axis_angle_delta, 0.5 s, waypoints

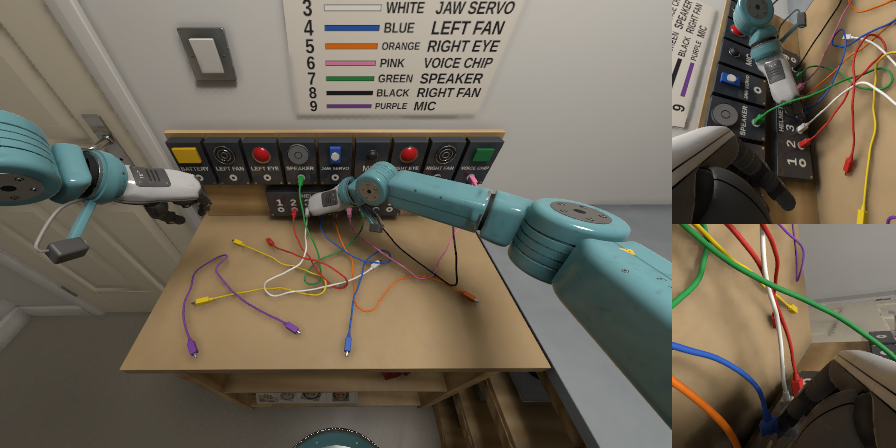R 647 35 57, 61 7 -79, -12 99 0, 0, tips 19 43 123, 16 63 127, 6 35 72. L 489 268 196, 34 24 -91, -58 81 0, 11, tips 15 -28 124, 15 -65 126, 7 -43 74. Base. Head 0 46. Camera 176 0 494, 70 0 -72, 0 -100 0

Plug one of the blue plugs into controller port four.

right position: 0.7 -0.4 -0.2; rotation: -0.22 -0.24 0.95 1.8; thumb: 0.0 2.1 -1.1; index: 0.4 -2.6 -1.0; middle: 0.0 0.0 0.0
left position: 0.1 0.0 0.0; gripper: 1.1; thumb: 0.0 -0.1 0.1; index: 0.0 0.0 0.0; middle: 0.0 0.0 0.0
base: 0.0 0.0 0.0
head: 0.1 0.0
